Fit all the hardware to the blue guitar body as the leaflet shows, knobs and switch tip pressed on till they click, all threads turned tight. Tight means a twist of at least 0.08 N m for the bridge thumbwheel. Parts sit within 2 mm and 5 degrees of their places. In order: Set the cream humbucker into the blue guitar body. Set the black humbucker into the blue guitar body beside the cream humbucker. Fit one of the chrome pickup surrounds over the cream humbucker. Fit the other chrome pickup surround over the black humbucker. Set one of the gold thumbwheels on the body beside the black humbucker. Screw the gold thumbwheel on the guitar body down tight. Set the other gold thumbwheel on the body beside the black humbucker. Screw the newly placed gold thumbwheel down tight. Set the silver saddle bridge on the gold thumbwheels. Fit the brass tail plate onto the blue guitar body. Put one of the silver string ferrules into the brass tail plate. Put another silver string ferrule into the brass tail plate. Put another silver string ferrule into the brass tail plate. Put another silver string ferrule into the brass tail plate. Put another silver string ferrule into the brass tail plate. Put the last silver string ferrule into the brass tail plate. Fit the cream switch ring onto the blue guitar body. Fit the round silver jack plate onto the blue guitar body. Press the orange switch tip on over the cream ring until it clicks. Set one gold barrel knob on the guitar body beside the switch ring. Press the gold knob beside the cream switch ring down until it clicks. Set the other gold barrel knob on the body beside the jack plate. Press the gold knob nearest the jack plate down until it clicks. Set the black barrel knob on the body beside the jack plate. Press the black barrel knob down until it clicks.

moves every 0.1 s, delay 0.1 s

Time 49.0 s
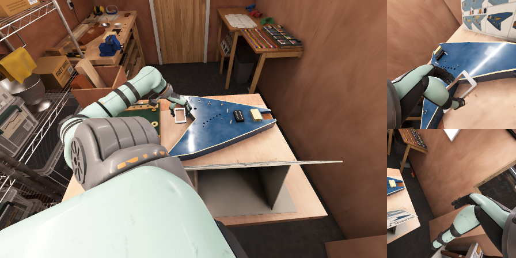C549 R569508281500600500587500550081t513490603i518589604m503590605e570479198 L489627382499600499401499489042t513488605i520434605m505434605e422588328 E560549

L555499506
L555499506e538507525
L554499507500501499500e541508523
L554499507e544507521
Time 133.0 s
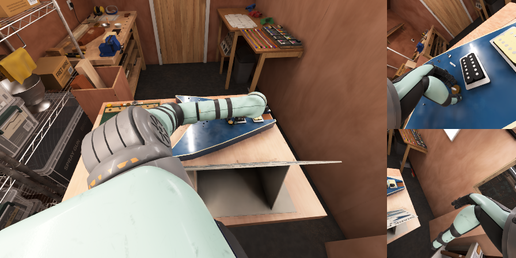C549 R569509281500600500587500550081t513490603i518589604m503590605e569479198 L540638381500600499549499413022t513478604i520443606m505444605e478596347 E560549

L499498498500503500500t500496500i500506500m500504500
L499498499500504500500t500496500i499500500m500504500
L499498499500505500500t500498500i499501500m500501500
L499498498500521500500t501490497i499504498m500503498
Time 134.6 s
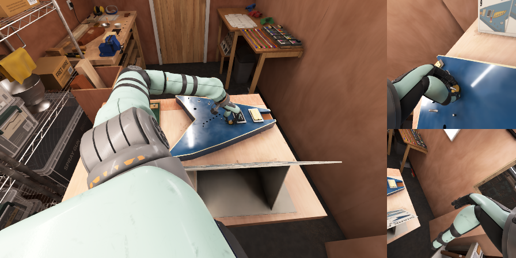C549 R569509281500600500587500550081t513490603i518589604m503590605e569479198 L540638381499600500401499513013t512473604i520447606m504448605e455572355 E560549

L500498498500552499500
L500498497500552500500
L500498497500551500500
L500498497500551500500
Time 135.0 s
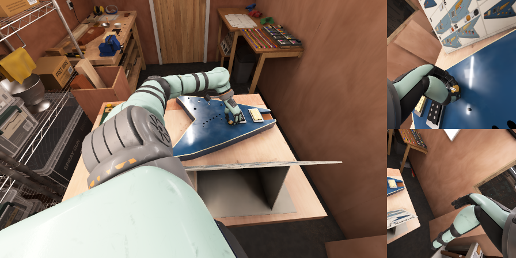C549 R569509281500600500587500550081t513490603i518589604m503590605e569479197 L540638381501600499438501579014t512474604i520447606m504448605e474579355 E560549

L500497497501551500500
L500497497501552501500
L500498497501552501500
L499497497501551501500
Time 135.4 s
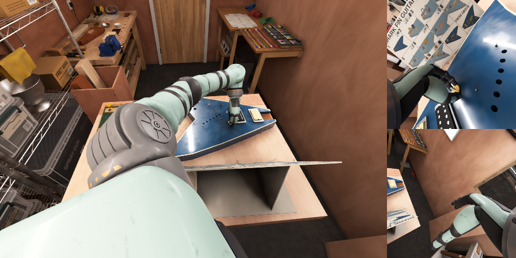C549 R569509281500600500587500550081t513490603i518589604m503590605e569479197 L540638380501600498512501599013t512474604i520448606m504449605e498577352 E560549

L499497497502550501500
L499497498502538501500t502482494m500505498
L499497498501517501500
hold
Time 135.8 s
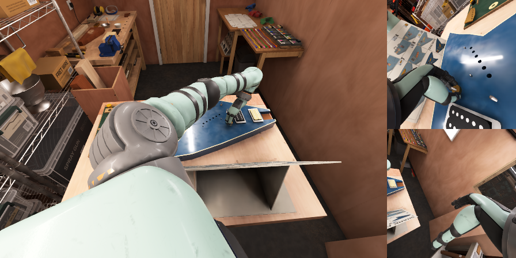C549 R569509281500600500587500550081t513490603i518589604m503590605e569479198 L540638381500600499560501580014t513474604i520448606m504449605e506576349 E560549

Lt501487496i499507497m501503498
L499497498501500500500
hold
Lt500491497i499505498m500503499
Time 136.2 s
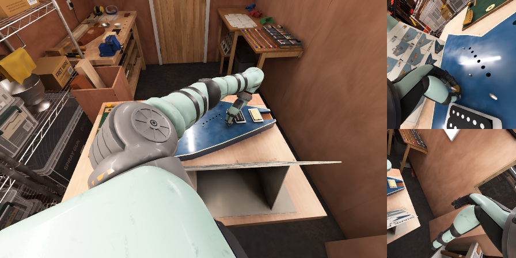C549 R569509281500600500587500550081t513490603i518589604m503590605e569479198 L540638381500600500560500580014t513474604i520447605m506448605e506576349 E560549

L499495498500499500500t500498500i500502500m500501500
L499494498500492500500t500501500i500499500m499500500
L499495498500473500500t500501500i500499500m500499500
L498497498500455500500t500502500i500498500m500498500
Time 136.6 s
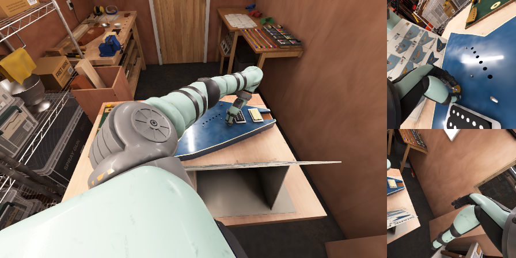C549 R569509281500600500587500550081t513490603i518589604m503590605e569479198 L540637381500600500544500590016t512475604i520446605m505448605e504576351 E560549

L498498498500447500500t500503500i500497500m500497500
L498498499500445500500e448504513
L498498499500445500500m500498500
L499498498500445500500
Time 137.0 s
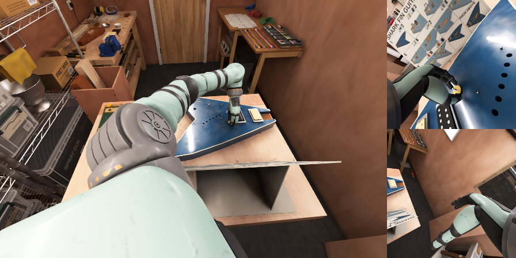C549 R569509281500600500587500550081t513490603i518589604m503590605e569479198 L540637381499600500465500594022t512478604i520443605m505445605e484578355 E560549

L499498498500445499500m500499500
L499498498500445499500m500499500
L500498498500445499500
L500498498500447499500e461478499
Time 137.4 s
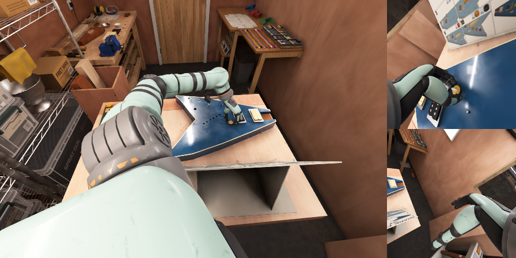C549 R569509281500600500587500550081t513490603i518589604m503590605e570479198 L540637381499600500407499537023t512478604i520443605m505444605e460575355 E560549

L499499498500451499500
L499499498500456500500
L500499497500459500500e491493499
L501499496500458499500e492519493
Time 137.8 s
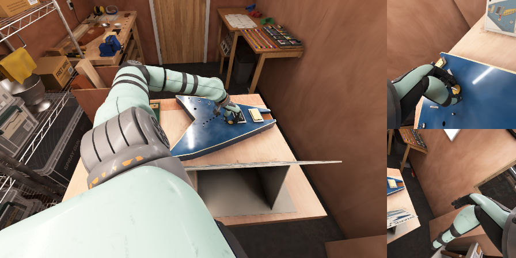C549 R569509281500600500587500550081t513490603i518589604m503590605e570479198 L540637381498600499405498470023t512478604i520443605m505444605e453567356 E560549

L500498499501455499500e495531490
L499497501501451500500
L500498500501449500500
L500499499502460500500
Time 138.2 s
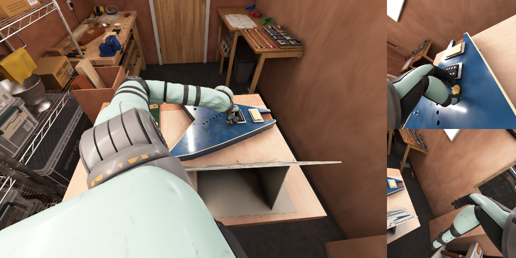C549 R569509281500600500587500550081t513490603i518589604m503590605e570479198 L540637381500600498448499415023t512478604i520443605m505443605e455580352 E560549

L500500499501475500500
L500500498500488501500
hold
hold
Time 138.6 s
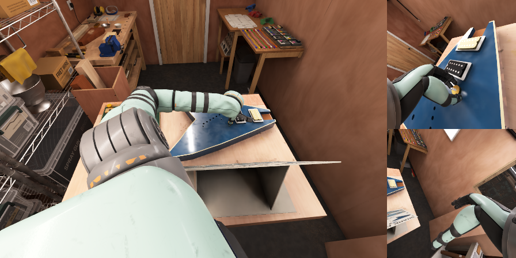C549 R569509281500600500587500550081t513490603i518589604m503590605e569479198 L540638381500600499469499405023t512478604i520443605m505443605e458584351 E560549

hold
L499499499501501500500t500498500i500503500m500502500
L500499500500503500500t500495500i500505500m500504500
L500499499500504500500m500504500
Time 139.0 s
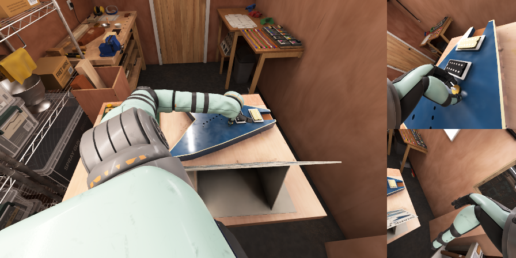C549 R569509281500600500587500550081t513490603i518589604m503590605e570479198 L540638381500600499467499406019t512477604i520445605m505445605e458584352 E560549

L500499499500507500500t500501500i500505500m500505500
L499499499500522500500t501499500i500501500m501500500
L499499499500539500500t501492498i499503499m500502499
L499499497499548499500t501484495i499506497m500505497
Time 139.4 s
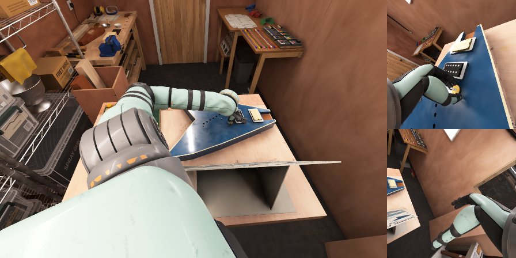C549 R569509281500600500587500550081t513490603i518589604m503590605e569479198 L540638381499600500438499422017t513476605i520447606m506447605e453579353 E560549

L498499497499549499500t502480494i499509497m499508497
L499499498500547499500t502483494i499510497
L500498499500545500500m499509497
L500498499500546500500i498511496
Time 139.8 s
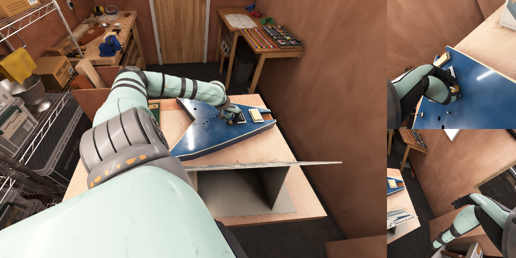C549 R569509281500600500587500550081t513490603i518589604m503590605e570479198 L540638381499600500402499481014t513473604i520446605m505448605e453569355 E560549

L500498499500548499500
L500498498499549499500t500484494
L500498498500550499500
L500498498500550499500
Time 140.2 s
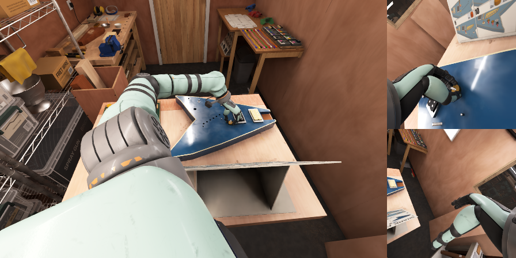C549 R569509281500600500587500550081t513490603i518589604m503590605e570479198 L540638381500600499414501552013t515473604i520447605m504449605e464577355 E560549

L500498497500548500500t498484495
L500497497501533501500
L499497497501513501500t495485495m501506497
hold
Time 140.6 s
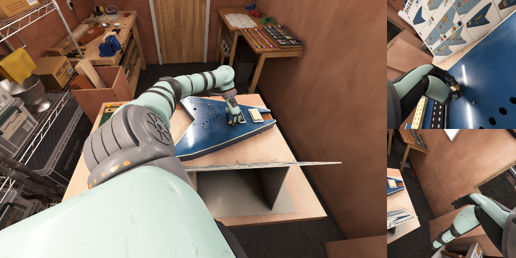C549 R569509281500600500587500550081t513490603i518589604m503590605e569479197 L540638381500600499447501585012t518473604i520447605m504450605e477579355 E560549

Lt493484494i499510497m501505497
L498497497500501500500
L498497497500512500500t492484494
L499498497501526501500
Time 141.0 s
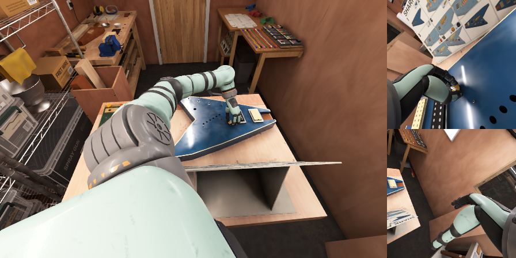C549 R569509281500600500587500550081t513490603i518589604m503590605e569479197 L540638381501600499454502589013t517473604i520447605m504450605e480579355 E560549

L499498497501533501500
L498497497501534501500t490484494
L497497497501524501500t495483494i498513496m501504498
hold
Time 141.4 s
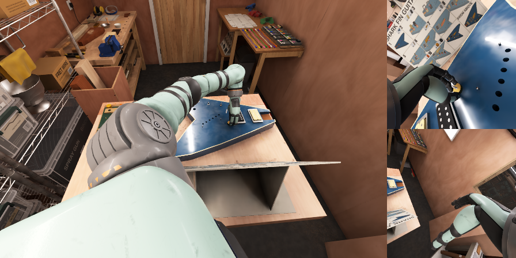C549 R569509281500600500587500550081t513490603i518589604m503590605e568479198 L540638381500600499495501600005t506467602i520447605m505454602e493578353 E560549

Lt505490497i498514495
Lt508492498i498511497m500504499
hold
Lt508497499i499506498m500501499
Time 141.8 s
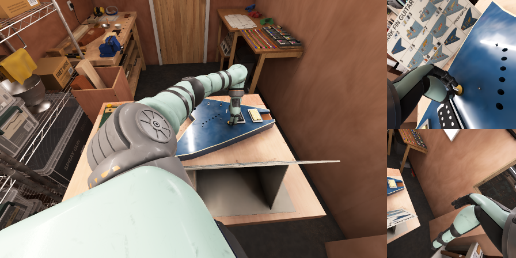C549 R569509281500600500587500550081t513490603i518589604m503590605e569479199 L541638381501600499497501600000t506462601i519450605m505454603e495578354 E560549

Lt507508502i500498499m500493501
L495497501t507518504i501492500m500487502
L495494501t506521504i500491500m500488502
L495490501t508521503i500492500
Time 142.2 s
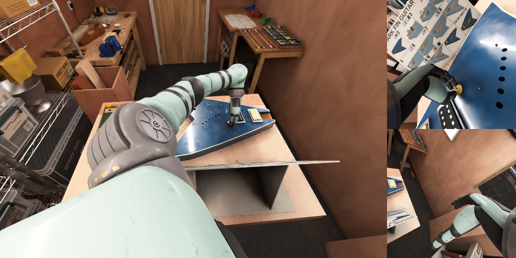C549 R569509281500600500587500550081t513490603i518589604m503590605e568479198 L540637381500600499497501600019t511475604i520443605m505443605e493577354 E560549

L497486499500500500500t503511501i500496500
L489481498500497500500t501503500
L477478498500492500500t499498500
L462483499500488500500
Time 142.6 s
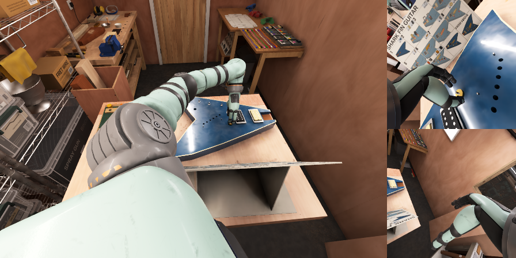C549 R569509281500600500587500550081t513490603i518589604m503590605e569479198 L535630381500600500492500600032t513484604i520439605m505440605e483574357 E560549

L450491499500484500500
L444496499500482500500
L443497499499482500500
L445498500499482500500
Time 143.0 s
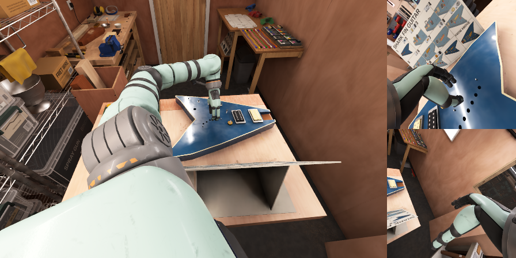C549 R569509281500600500587500550081t513490603i518589604m503590605e570479198 L513628381500600500467500594030t513482604i520439605m505440605e456569356 E560549

L448498500500482500500
L453497500500482500500
L459497501499482501500e466485485
L463498502499482501500e470496484
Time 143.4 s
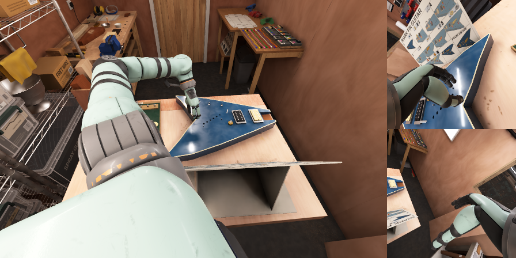C549 R569509281500600500587500550081t513490603i518589604m503590605e570479198 L492627382501600500442500582030t513482604i520439605m505440605e438560351 E560549

L465499503500482500500e471501483
L468500504500481500500e474506483
L471499504500481500500e476511482
L473498504500482500500e478514481
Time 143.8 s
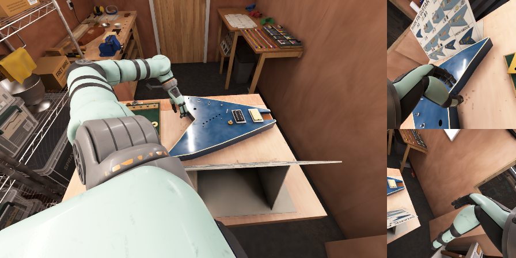C549 R569509281500600500587500550081t513490603i518589604m503590605e570479198 L478627384501600500422501562030t513482604i520439605m505440605e426561342 E560549

L475499504500482501500e481516481
L477499504500481501500e483512482
L479498504500481500500
L480498504500482500500
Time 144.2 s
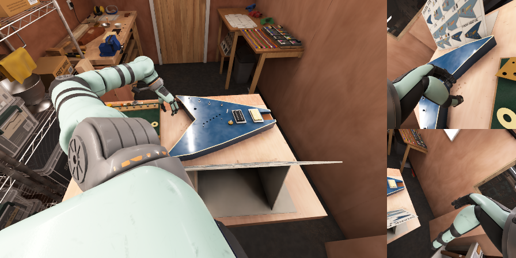C549 R569509281500600500587500550081t513490603i518589604m503590605e570479198 L468627387501600500407501537030t513482604i520439605m505440605e418566335 E560549

L480499505500482501500
L481499505500482501500e489505486
L482499505500482500500e490509485
L483499505501481500500
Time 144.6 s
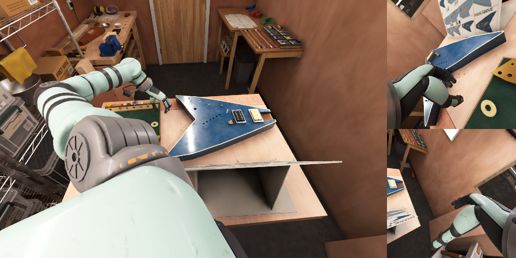C549 R569508281500600500587500550081t513490603i518589604m503590605e570479198 L459627390500600500401501510030t513482604i520439605m505440605e412567328 E560549

L484499505501481500500
L484499505500482500500
L484498506500482500500e493502489
L485498506500481500500e494508488
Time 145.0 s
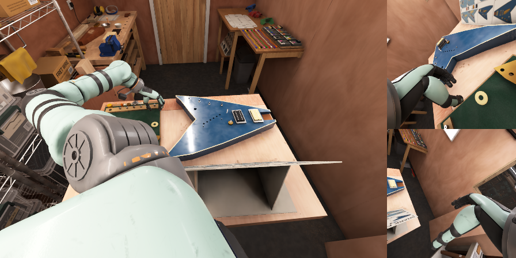C549 R569509281500600500587500550081t513490603i518589604m503590605e570479198 L452627393501600500402501482030t513482604i520439605m505440605e409568323 E560549

L486499505500482500500e495507490
L491499503500488500500
hold
hold
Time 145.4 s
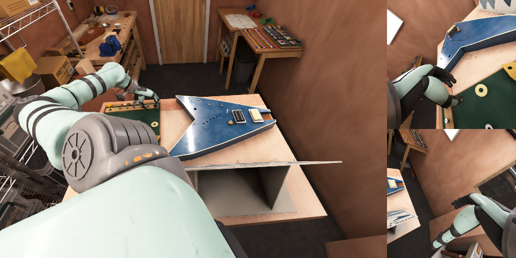C549 R569509281500600500587500550081t513490603i518589604m503590605e570479198 L448627394501600500407501464030t513482604i520439605m505440605e407569320 E560549

hold
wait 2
L502498499
hold
L501499500
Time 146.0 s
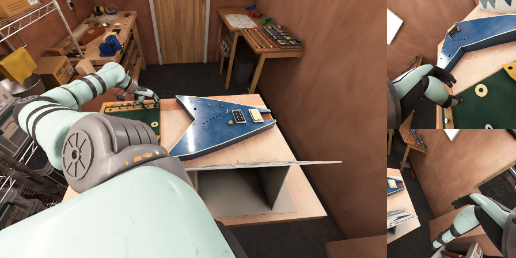C549 R569509281500600500587500550081t513490603i518589604m503590605e570479198 L448627394501600500407501464030t513482604i520439605m505440605e407569320 E560549

hold
hold
L495498502500492501500
L489498504500484501500
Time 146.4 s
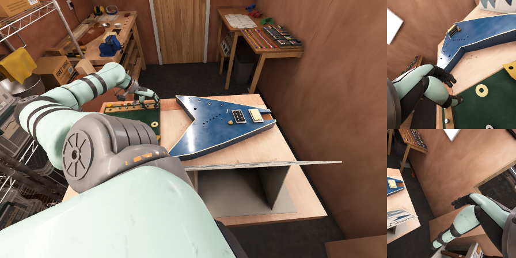C549 R569509281500600500587500550081t513490603i518589604m503590605e570479198 L448628395501600500407501463030t513482604i520439605m505440605e407569319 E560549

L486498505501481500500
L486499506501481500500e496505490
L487499506500482500500e498509491
L488499506500481500500e499511492
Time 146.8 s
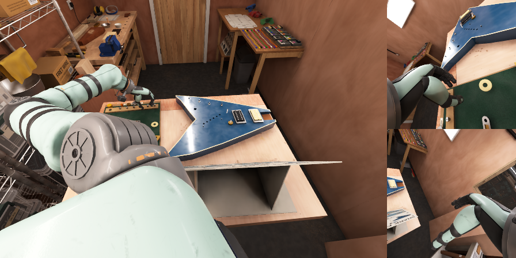C549 R569509281500600500587500550081t513490603i518589604m503590605e570479198 L442628398500600500421500438030t513482604i520439605m505440605e405569316 E560549

L488499506500481500500e499508493
L488498507500481500500e500509494
L488498506500482501500e499503496
L489499506500482501500e500504497
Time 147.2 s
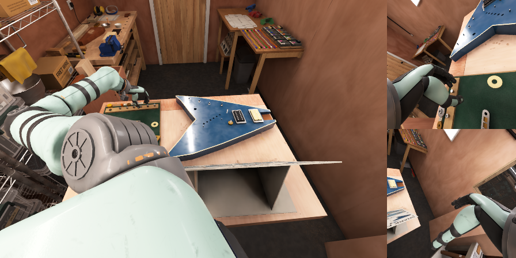C549 R569509281500600500587500550081t513490603i518589604m503590605e570479198 L436628401501600500442500418030t513482604i520439605m505440605e404572313 E560549

L489499506501481500500e501508497
L488499506501481500500e500503498
L488499506500482500500e500499501
L488498506500482501500e501499503
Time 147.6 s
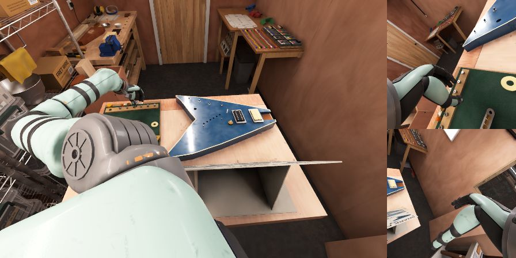C549 R569508281500600500587500550081t513490603i518589604m503590605e570479198 L430628404501600500467500405030t513482604i520439605m505440605e404573312 E560549

L489498507500481501500e501498502
L489498507500481500500
L489499506500482500500
L488499506500482501500
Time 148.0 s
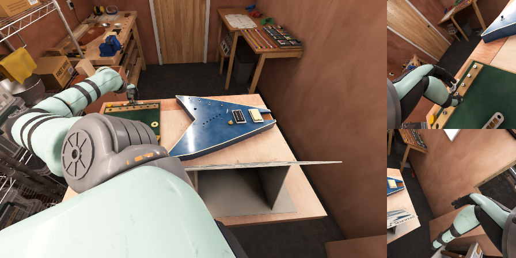C549 R569509281500600500587500550081t513490603i518589604m503590605e570479198 L425628407501600500495500400030t513482604i520439605m505440605e405573314 E560549

L488499506500481501500
L489498506501481500500
L489498506501481500500
L488499506500481500500
